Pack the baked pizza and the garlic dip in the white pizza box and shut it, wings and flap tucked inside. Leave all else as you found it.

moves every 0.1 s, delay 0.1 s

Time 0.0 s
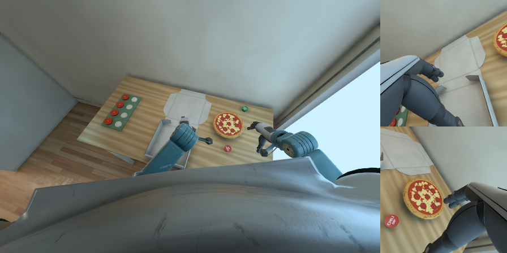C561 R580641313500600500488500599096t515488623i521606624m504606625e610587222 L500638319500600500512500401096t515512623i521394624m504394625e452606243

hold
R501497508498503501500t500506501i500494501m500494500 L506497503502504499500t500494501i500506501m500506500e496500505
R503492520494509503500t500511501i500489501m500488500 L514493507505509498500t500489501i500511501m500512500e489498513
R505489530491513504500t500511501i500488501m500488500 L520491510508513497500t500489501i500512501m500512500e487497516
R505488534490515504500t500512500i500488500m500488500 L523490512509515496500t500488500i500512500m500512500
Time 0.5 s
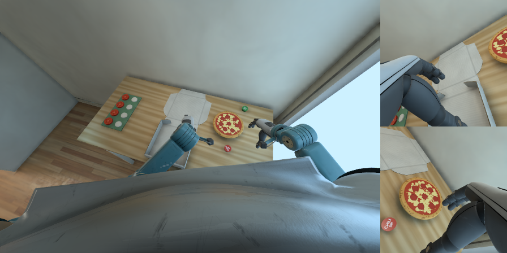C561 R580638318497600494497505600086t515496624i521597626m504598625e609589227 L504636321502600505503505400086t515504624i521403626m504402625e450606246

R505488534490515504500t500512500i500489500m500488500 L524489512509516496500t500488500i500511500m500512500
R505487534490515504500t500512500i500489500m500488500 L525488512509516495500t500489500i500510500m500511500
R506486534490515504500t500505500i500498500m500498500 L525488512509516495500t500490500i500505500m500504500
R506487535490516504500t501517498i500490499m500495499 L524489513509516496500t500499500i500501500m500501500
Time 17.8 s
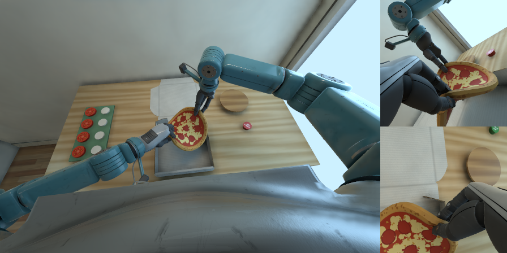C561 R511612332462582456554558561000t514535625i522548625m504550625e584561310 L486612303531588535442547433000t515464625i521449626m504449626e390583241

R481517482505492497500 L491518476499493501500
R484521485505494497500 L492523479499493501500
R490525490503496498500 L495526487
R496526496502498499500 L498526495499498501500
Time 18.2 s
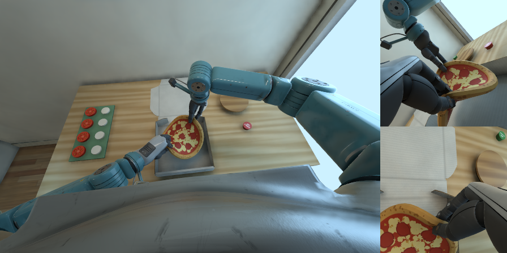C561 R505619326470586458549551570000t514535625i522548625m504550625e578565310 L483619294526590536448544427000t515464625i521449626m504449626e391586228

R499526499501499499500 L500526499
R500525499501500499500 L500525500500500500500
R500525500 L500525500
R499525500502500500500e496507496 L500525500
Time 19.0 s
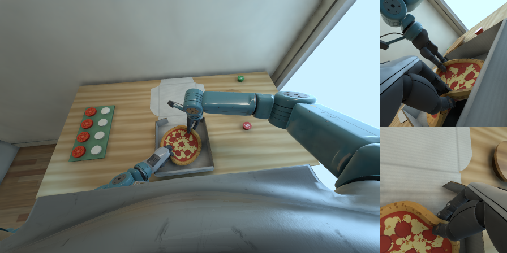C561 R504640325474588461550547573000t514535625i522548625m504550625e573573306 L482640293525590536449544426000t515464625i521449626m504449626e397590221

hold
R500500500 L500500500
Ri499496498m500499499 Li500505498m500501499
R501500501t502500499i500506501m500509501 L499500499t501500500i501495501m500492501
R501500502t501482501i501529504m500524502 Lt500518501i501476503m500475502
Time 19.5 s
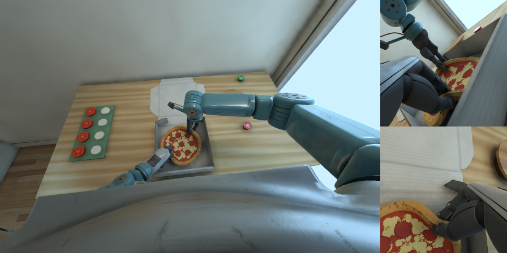C561 R504641324474588461550547573000t514535625i521548625m504551625e573573306 L482641293525590536449544426000t515464625i521450626m504449625e398591220

Rt502471499i501540501m500532500 L499500499t500530499i500463500m500466500
R500500501t501473499i500535499 Lt500528499i499469500m500475499
Ri499519496m500517498 Li499485497m500484498
Rm500509499 Li500491498
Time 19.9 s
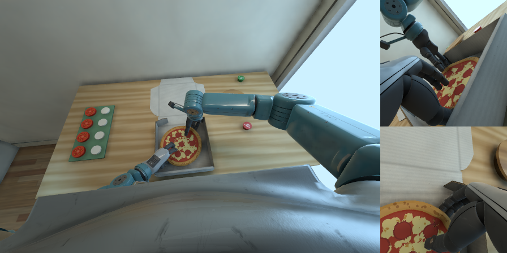C561 R504641325474588461550547573060t515509625i522585627m504582626e574573306 L482641292525590536449544426060t515492625i521417627m504416626e397590220

hold
Li500496499
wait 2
L499500500
R500500501
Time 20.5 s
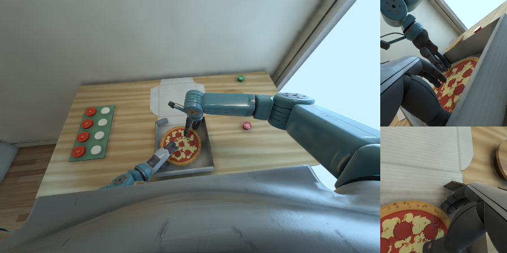C561 R504641325474588461550547573069t515505624i521589625m504589625e574573306 L482641292525590536449544426070t515496625i521411625m504411625e397590220

hold
hold
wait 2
L500500499
hold
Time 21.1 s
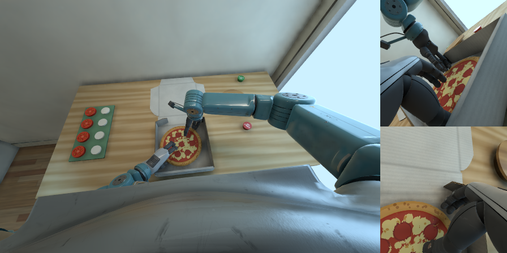C561 R504641325474588461550547573069t515505624i521589625m504589625e573573306 L481641292525590536449544426070t515496625i521411625m504411625e397590220

R501500500
R501498500 L500498500
R500488500 L500487500
R500475500 L500475501
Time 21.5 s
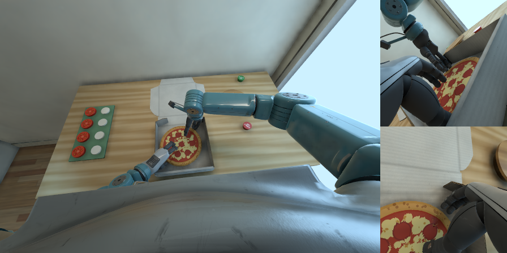C561 R504640325474588461550547573069t515505624i521589625m504589625e574573306 L481640292525590536449544426070t515496625i521411625m504411625e397590220

R501467501501498500500 L499467503
R502466502502496500500 L498466505499499501500
R503476504504491500500 L495476511497498502500
R505488505506486500500e508487505 L493488517495498503500
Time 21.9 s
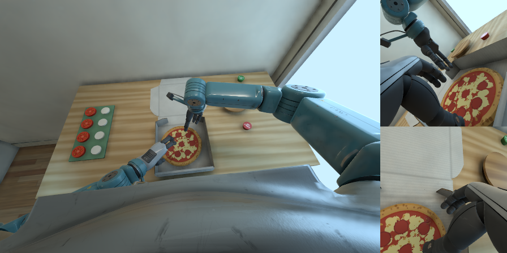C561 R505627326475589462546545576069t515505624i521589625m504589625e576569308 L481627294524591535450542425070t515496625i521411625m504411625e393587224

R507495506507483500500 L492495520494498503500
R507498506507483500500 L492498520494497503500
R507499506507483500500 L492499520495497503500
R507499506507483500500 L492499520495497503500e499495523
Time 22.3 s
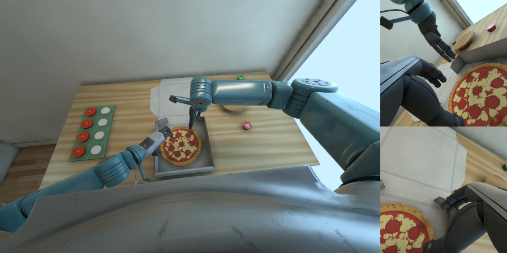C561 R508625328484593467526536589069t515505624i521589625m504589625e580564309 L477625302518594528451533420070t515496625i521411625m504411625e391585233

R507499506507483500500 L491498520494497503500e499494523
R507499506507484500500 L491498520494497503500e500495521
R507498506507484500500 L492498521495497503500
R507498506507484500500 L492498521495497503500
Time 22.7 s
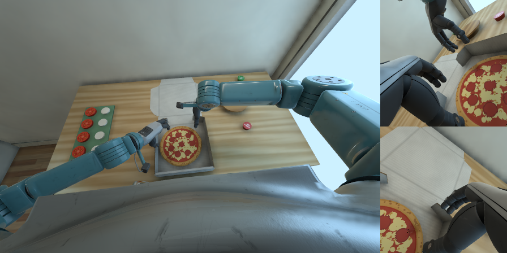C561 R511625331492596474503526596069t515505624i521589625m504589625e586562309 L473625310513597521453524415070t515496625i521411625m504411625e391584243

R507499506507483500500 L492499520495497503500
R507499505507483501500 L492499520495497503500
R507499505507484501500 L491499520494498503500
R507499506507484500500 L491498520494498503500
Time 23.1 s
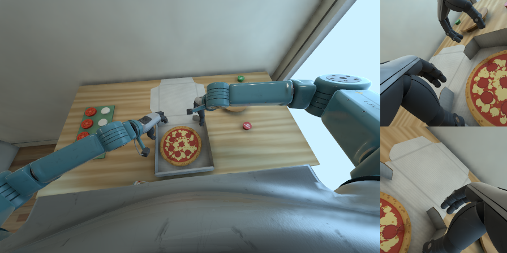C561 R514624334497598483478516596069t515505624i521589625m504589625e592560308 L469625319508599513456515412070t515496625i521411625m504411625e392582251

R507499506507483500500 L492498520495497503500
R507499505507483500500e515491496 L492499520495497503500
R508499505507484500500e514491496 L492499520495497503500
R508500505507485500500e513493495 L491501519495497503500
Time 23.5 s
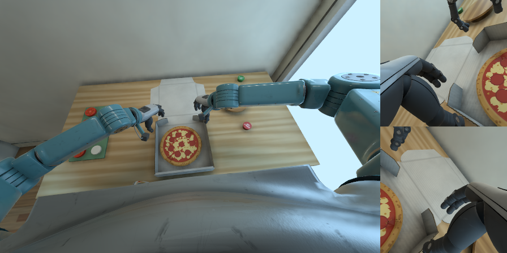C561 R517624337500600493455506589069t515505624i521589625m504589625e598557306 L465624327503600505459506409070t515496625i521411625m504411625e394580258

R506508504505488501500 L493508515496498503500
R504514503503492500500 L496513510497499502500
R502511501501496500500 L498510504
L500504501
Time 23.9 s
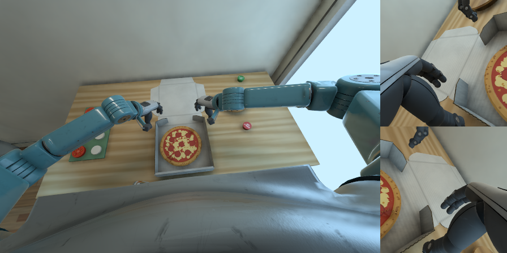C561 R520628339500600500441501581069t515505624i521589625m504589625e602556304 L463628332500600499461499408070t515496625i521411625m504411625e397580263

hold
R500500500
hold
R499500500e501510495
Re503520489
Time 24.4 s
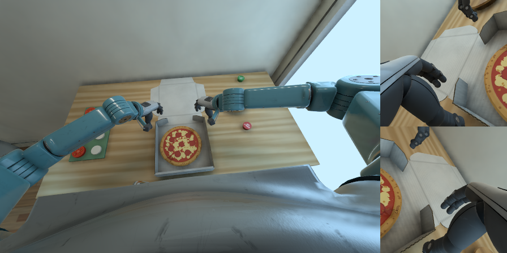C561 R520628339500600500441500581069t515505624i521589625m504589625e602557303 L463628332500600500461500408070t515496625i521411625m504411625e397580263

Re503524486
R500500500501500500500e502523486
Re500523485
R500500500e498524485
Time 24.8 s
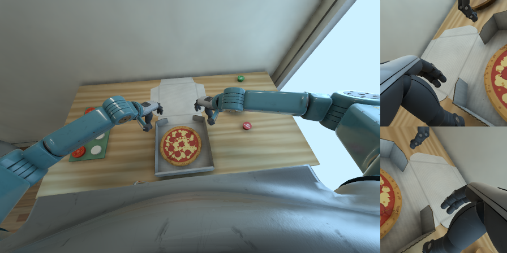C561 R519628339500600500441500581069t515505624i521589625m504589625e603566298 L463628332500600500461500408070t515496625i521411625m504411625e397580263

Re497524484
Re496520486
hold
hold
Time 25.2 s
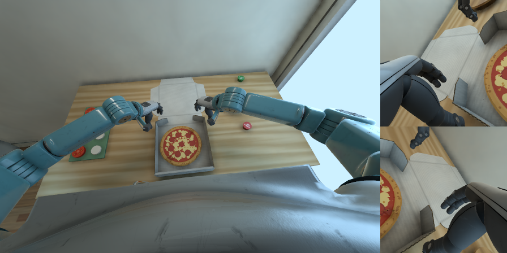C561 R519628339500600500441500581069t515505624i521589625m504589625e602575292 L463628332500600500461500408070t515496625i521411625m504411625e397580263

hold
R500512501 L500511500
R500523500 L500523500
R500526500 L500527500
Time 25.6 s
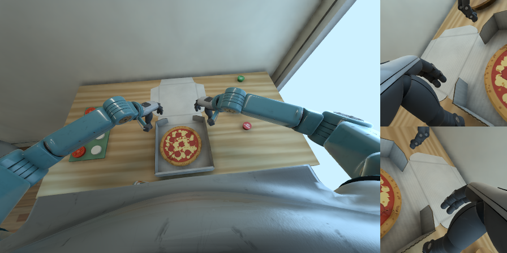C561 R520630339500600500441500581069t515505624i521589625m504589625e601576291 L463630332500600500461500408070t515496625i521411625m504411625e397580263

R500523500 L499523500
R500515500 L499514500
L500505500
hold
